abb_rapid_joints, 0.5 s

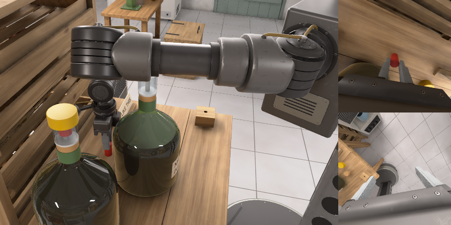R joints 141 32 -132 99 -74 39 147, 513 -318 384, 0 0 -100, 0 -100 0, 110. L joints 96 44 -123 96 -60 2 -3, 517 367 50, 0 0 -100, 59 -81 0, 24. Torso joints 652. Base. Camera -75 863 715, 48 -66 -58, -79 -61 5
T_ROB_R: MoveAbsJ [140.9,32.3,-131.6,99.2,-74.2,39.1,146.7], vmax, fine, tool0;
T_ROB_R: g_MoveTo 110.0;
T_ROB_L: MoveAbsJ [95.7,43.7,-123.4,95.6,-60.1,1.6,-3.1], vmax, fine, tool0;
T_ROB_L: g_MoveTo 24.2;
Set_torso [652.1];
Set_base [0.0,0.0,0.0];

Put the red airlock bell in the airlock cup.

T_ROB_R: MoveAbsJ [141.0,32.4,-131.5,99.3,-74.2,39.1,146.8], vmax, fine, tool0;
T_ROB_L: MoveAbsJ [99.8,44.8,-122.1,98.4,-63.9,3.6,-1.8], vmax, fine, tool0;
T_ROB_L: g_MoveTo 20.3;
Set_base [0.1,0.0,0.0];
